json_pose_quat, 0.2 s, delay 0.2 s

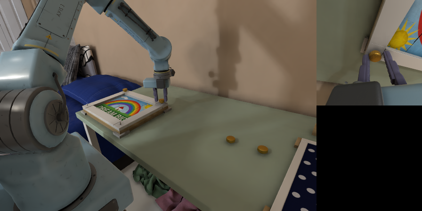R 517 102 56, 0 0 -100, -52 85 0, 29. Base. Camera 46 -381 341, 60 67 -42, 71 -70 -10
{"arm": {"position": [0.517, 0.102, 0.056], "rotation": [0.001, -0.272, 0.962, 0.000], "gripper": 0.029}, "base": [0.000, 0.000, 0.000]}

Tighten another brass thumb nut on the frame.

{"arm": {"position": [0.524, 0.110, 0.057], "rotation": [0.001, -0.660, 0.751, 0.000], "gripper": 0.038}}
